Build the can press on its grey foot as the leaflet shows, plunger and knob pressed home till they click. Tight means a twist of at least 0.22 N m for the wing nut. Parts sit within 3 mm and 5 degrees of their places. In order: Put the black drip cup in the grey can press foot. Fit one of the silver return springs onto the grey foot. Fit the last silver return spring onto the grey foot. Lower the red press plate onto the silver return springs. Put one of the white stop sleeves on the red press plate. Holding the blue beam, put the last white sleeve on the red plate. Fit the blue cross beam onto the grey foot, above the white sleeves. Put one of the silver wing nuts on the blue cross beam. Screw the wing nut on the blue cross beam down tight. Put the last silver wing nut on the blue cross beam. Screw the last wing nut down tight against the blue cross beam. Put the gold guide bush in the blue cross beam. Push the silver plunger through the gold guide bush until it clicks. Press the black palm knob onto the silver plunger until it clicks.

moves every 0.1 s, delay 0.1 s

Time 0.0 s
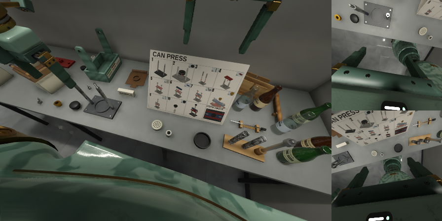C560 R524537311500600500595501469110e584493269 L421559308499600500595501469110e388479249 E518559

hold
E490496
E467487
E442477
E431472
E442476
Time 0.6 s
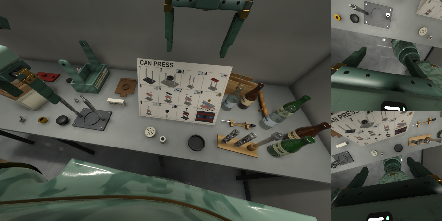C556 R512538313500600500599501484110e577494281 L410561295499600500599501484110e387480231 E509555

hold
hold
hold
hold
hold
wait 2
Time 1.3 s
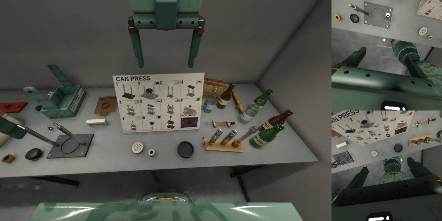C553 R498540313499600500600501500110e568496292 L400562279499600500600501500110e388482212 E500552

R500497499 L500497499
R500490499e499488495 L500491499e500492499
R500482498e499478492 L500483499e499483498
R500475497501500500500e498473490 L500476498501500500500e499478498
R501474498e498474491 L501474498e499478498
R500476500e498475492 L501476500e499478500
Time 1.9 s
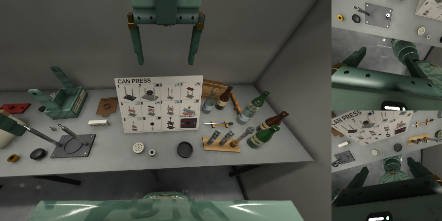C553 R498538315500600501600500500110e567494291 L400561280499600501600501500110e388481213 E500552

R500480501e498478494 L500479501e498479502
R500481501e498479495 L500480501e498479502
R500482501e498480496 L500482500e497480503
R501488500e499484498 L500488500e495484505
R501497500499500500500e500492499 L500496500499500500500
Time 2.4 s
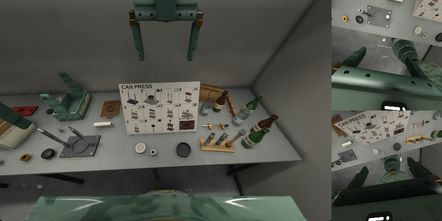C553 R498539319500600501600500500110e566493291 L401561285499600501600501500110e387481217 E500552

R500501501e500499500
hold
hold
hold
hold
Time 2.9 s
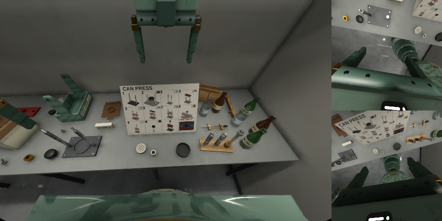C553 R498541320500600500600500500110e566494292 L400563285499600500600501500110e386482219 E500552

L500501500500499499500
L499503499500498498500e493508497
L497506498501496497500e487514495
L497510497501494495500e483519494
L498514497500493493500e479525495
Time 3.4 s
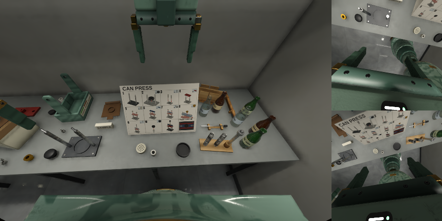C553 R498540320500600500600500500110e565493292 L400564285502600500600498503110e383485218 E500552

L499518497499493492500e476532497
L502522499498493492500e473537499
L507526500498493491500e473543503
L512529502497494490500e474547507
L517531504496495491500e476552514
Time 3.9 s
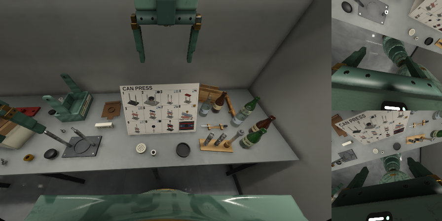C553 R498540320500600500600500500110e566493292 L400575284517598500597483517110e370503217 E500552

L524532506495497492500e479556521
L531532509495499493500e484556529
L537530511495501494500e490554537
L542527511495503496500
L545524512496505499500e503546549
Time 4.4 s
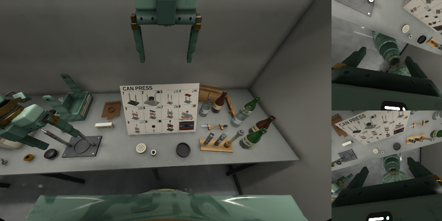C553 R498540320500600500600500500110e566493292 L415593288532594492593470523110e360533231 E500552

L547520512498507501500e510539552
L547516512500509503500e516531554
L545513510501509506500e521522555
L542510509502509507500e526514554
L539507508504509508500e529507551
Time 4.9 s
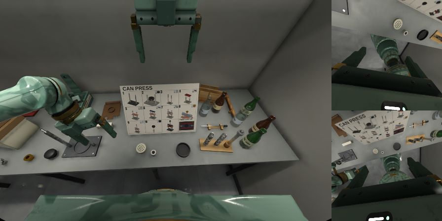C553 R498540320500600500600500500110e566493292 L439604295527595484596475512110e367553260 E500552

L535504508506508509500e529502546
L530502507507507509500e529498540
L525502506507507508500e528495534
L521501505507506507500e525494528
L516500504507505506500e523493522
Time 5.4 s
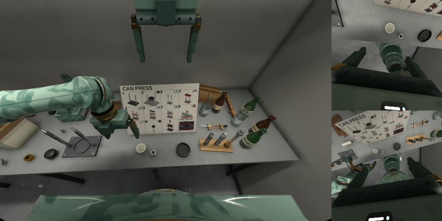C553 R498540320500600500600500500110e565493292 L458607299508599491599491495110e383553284 E500552

L512499503506504505500
L508499502504502503500
L504500501502501502500
hold
hold
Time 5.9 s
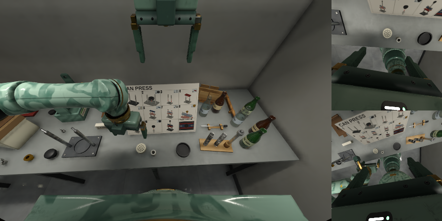C553 R498540320500600500600500500110e565493292 L464607301500600500599500489110e392551292 E500552

hold
hold
hold
L500499499
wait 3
L510505499500501500494
L522511500500501500482
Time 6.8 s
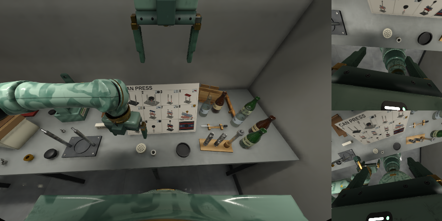C553 R498540320500600500600500500110e566493292 L464607301500600500599500489110e392551292 E500552

L533517500500502500500
L541521500500502500486
L546524500501502499500
L549526500501502499486
L551527500500503499500e549525508
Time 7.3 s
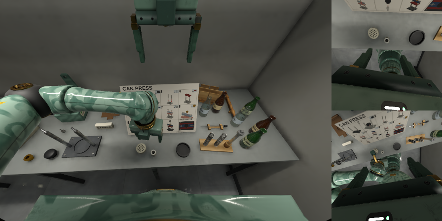C553 R498540320500600500600500500110e565493292 L485618301500600500599500485065e410558301 E500552

L551527500500503499486e550526503
L551526500501503499500e549523499
L551526500501503499484e549521495
L551527500501503499500e550521491
L549527501501503499491
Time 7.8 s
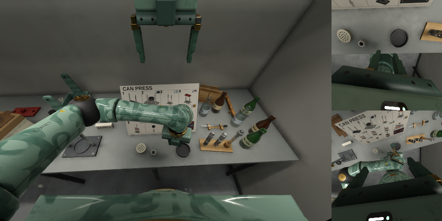C553 R498540320500600500600500500110e565494292 L512633301499600499598500480034e438570302 E500552

L545526501
L538525500501502499500
L524522500
L511518500
L503511500
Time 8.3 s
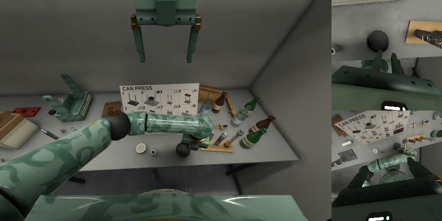C553 R498540320500600500600500500110e565494292 L531647301499600500597501477025e460578294 E500552

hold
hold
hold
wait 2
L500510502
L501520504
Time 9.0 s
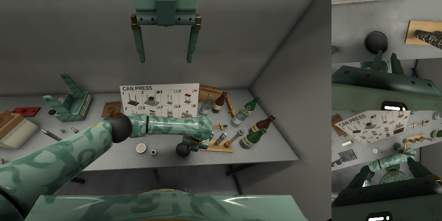C553 R498540320500600500600500500110e566494292 L531649301500600500597500477025e461580293 E500552

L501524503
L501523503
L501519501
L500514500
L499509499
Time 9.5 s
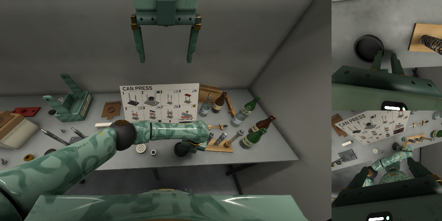C553 R498540320500600500600500500110e565494292 L532660303500600500597500477025e464585288 E500552

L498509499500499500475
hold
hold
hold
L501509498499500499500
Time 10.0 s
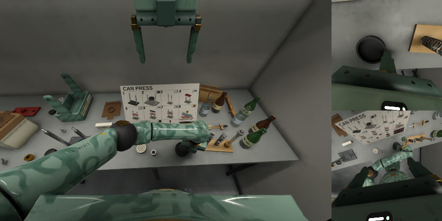C553 R498540320500600500600500500110e566494292 L532660304499600501597501477000e465585288 E500552

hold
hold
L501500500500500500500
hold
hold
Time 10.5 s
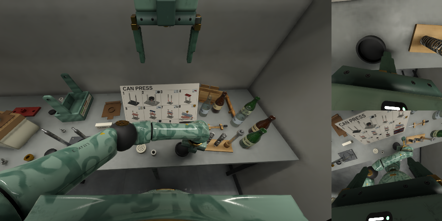C553 R498540320500600500600500500110e566494292 L532660303499600500597501477000e465584288 E500552

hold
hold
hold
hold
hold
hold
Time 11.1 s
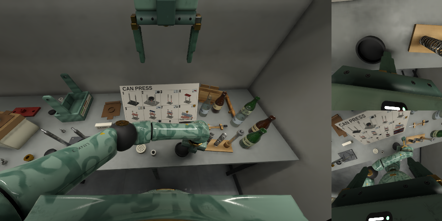C553 R498540320500600500600500500110e565493292 L532660303499600500597501477000e465584288 E500552

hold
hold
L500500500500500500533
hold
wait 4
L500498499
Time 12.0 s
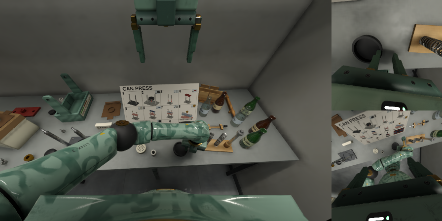C553 R498540320500600500600500500110e565494292 L532660303499600500597501477033e465584288 E500552

L499491497500500499500
L498486496500503499497
L496486495500514499497
L496487493500525500500
L494488491500533500500
